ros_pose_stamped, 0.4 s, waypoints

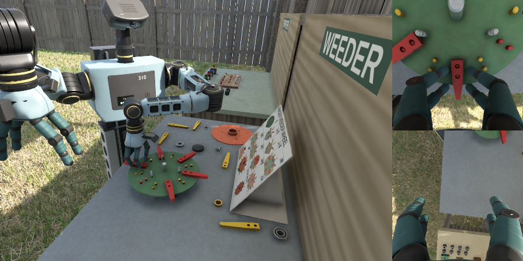R 525 -358 359, 0 0 -100, 64 77 0, 112, tips 19 -66 131, 19 66 131, -19 66 131, -19 -66 131. L 280 -73 86, 0 0 -100, 64 -77 0, 31, tips 18 24 131, 19 -24 131, -19 -24 131, -19 23 131. Base. Camera 1018 -340 619, -71 53 -46, 58 81 3
right_pose: {position: {x: 0.5246, y: -0.3584, z: 0.3587}, orientation: {x: -0.341, y: -0.940, z: 0.001, w: 0.002}}
right_gripper: {position: 0.1117}
right_thumb: {thumb_x: 0.0186, thumb_y: -0.0659, thumb_z: 0.1311}
right_index: {index_x: 0.0186, index_y: 0.0657, index_z: 0.1312}
right_middle: {middle_x: -0.0186, middle_y: 0.0657, middle_z: 0.1312}
right_ring: {ring_x: -0.0186, ring_y: -0.0657, ring_z: 0.1312}
left_pose: {position: {x: 0.2802, y: -0.0727, z: 0.0862}, orientation: {x: -0.941, y: -0.337, z: -0.001, w: 0.000}}
left_gripper: {position: 0.0315}
left_thumb: {thumb_x: 0.0185, thumb_y: 0.0238, thumb_z: 0.1314}
left_index: {index_x: 0.0186, index_y: -0.0239, index_z: 0.1311}
left_middle: {middle_x: -0.0186, middle_y: -0.0236, middle_z: 0.1308}
left_ring: {ring_x: -0.0186, ring_y: 0.0233, ring_z: 0.1307}
base: {forward: 0.0000, left: 0.0000, turn_left: 0.000}

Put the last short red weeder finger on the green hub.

right_pose: {position: {x: 0.5245, y: -0.3581, z: 0.3588}, orientation: {x: -0.341, y: -0.940, z: 0.001, w: 0.002}}
left_pose: {position: {x: 0.2717, y: 0.0275, z: 0.1267}, orientation: {x: -0.838, y: -0.545, z: -0.002, w: -0.002}}
left_gripper: {position: 0.0069}
left_thumb: {thumb_x: 0.0185, thumb_y: 0.0098, thumb_z: 0.1305}
left_index: {index_x: 0.0186, index_y: -0.0110, index_z: 0.1303}
left_middle: {middle_x: -0.0186, middle_y: -0.0124, middle_z: 0.1299}
left_ring: {ring_x: -0.0186, ring_y: 0.0121, ring_z: 0.1299}
base: {forward: 0.0001, left: -0.0002, turn_left: 0.000}
